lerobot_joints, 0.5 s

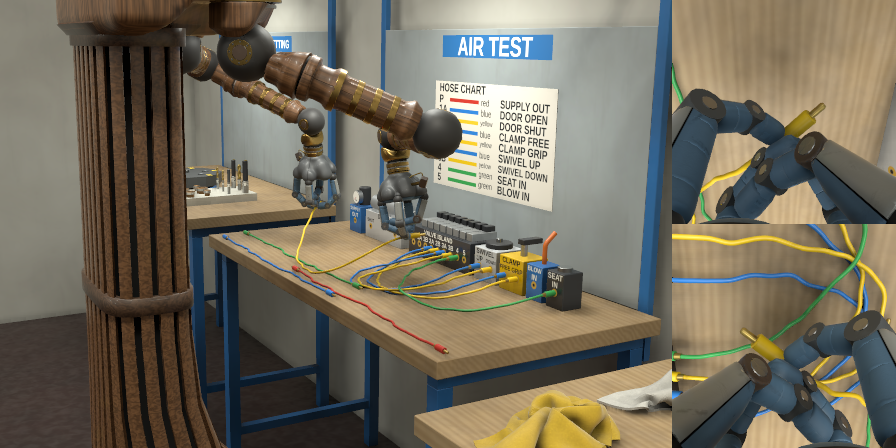R joints 35 69 -103 110 60 -101 -59, 578 -125 111, 3 -26 -96, -73 66 -20, 0, tips 0 35 115, 12 1 157, 1 -7 139, -10 2 156. L joints 68 87 -118 122 60 -71 -74, 557 383 112, 13 14 -98, 70 69 19, 0, tips 0 -36 116, 11 -2 158, 0 6 140, -12 -2 158. Torso joints 464. Base. Camera -643 -2087 628, 45 87 -20, 89 -46 0
{"right_j1.pos": 35.3, "right_j2.pos": 68.6, "right_j3.pos": -102.5, "right_j4.pos": 110.1, "right_j5.pos": 60.2, "right_j6.pos": -100.6, "right_j7.pos": -59.3, "right_grip.pos": 0, "right_thumb_x.pos": 0.0, "right_thumb_y.pos": 35.1, "right_thumb_z.pos": 114.9, "right_index_x.pos": 12.5, "right_index_y.pos": 1.0, "right_index_z.pos": 156.8, "right_middle_x.pos": 0.6, "right_middle_y.pos": -6.8, "right_middle_z.pos": 138.9, "right_ring_x.pos": -10.3, "right_ring_y.pos": 1.8, "right_ring_z.pos": 156.5, "left_j1.pos": 68.4, "left_j2.pos": 86.6, "left_j3.pos": -117.9, "left_j4.pos": 121.6, "left_j5.pos": 59.9, "left_j6.pos": -71.4, "left_j7.pos": -73.7, "left_grip.pos": 0, "left_thumb_x.pos": 0.0, "left_thumb_y.pos": -35.6, "left_thumb_z.pos": 115.6, "left_index_x.pos": 11.1, "left_index_y.pos": -1.7, "left_index_z.pos": 158.0, "left_middle_x.pos": -0.1, "left_middle_y.pos": 5.8, "left_middle_z.pos": 140.0, "left_ring_x.pos": -12.3, "left_ring_y.pos": -1.6, "left_ring_z.pos": 158.1, "t1.pos": 464.1, "forward.pos": 0.0, "left.pos": 0.0, "turn_left.pos": 0.0}

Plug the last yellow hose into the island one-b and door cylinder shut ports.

{"right_j1.pos": 18.1, "right_j2.pos": 71.0, "right_j3.pos": -100.1, "right_j4.pos": 95.6, "right_j5.pos": 61.7, "right_j6.pos": -97.8, "right_j7.pos": -73.6, "right_grip.pos": 0, "right_thumb_x.pos": 0.0, "right_thumb_y.pos": 34.2, "right_thumb_z.pos": 120.4, "right_index_x.pos": 5.4, "right_index_y.pos": 1.7, "right_index_z.pos": 151.7, "right_middle_x.pos": 0.5, "right_middle_y.pos": -12.8, "right_middle_z.pos": 131.1, "right_ring_x.pos": -3.7, "right_ring_y.pos": 1.0, "right_ring_z.pos": 151.3, "left_j1.pos": 64.0, "left_j2.pos": 87.8, "left_j3.pos": -117.6, "left_j4.pos": 111.2, "left_j5.pos": 64.3, "left_j6.pos": -62.9, "left_j7.pos": -97.3, "left_grip.pos": 0, "left_thumb_x.pos": 0.0, "left_thumb_y.pos": -34.3, "left_thumb_z.pos": 121.5, "left_index_x.pos": 4.4, "left_index_y.pos": -1.0, "left_index_z.pos": 153.2, "left_middle_x.pos": 0.0, "left_middle_y.pos": 11.9, "left_middle_z.pos": 131.5, "left_ring_x.pos": -5.0, "left_ring_y.pos": -1.9, "left_ring_z.pos": 153.3, "t1.pos": 465.1, "forward.pos": 0.0, "left.pos": 0.0, "turn_left.pos": 0.0}
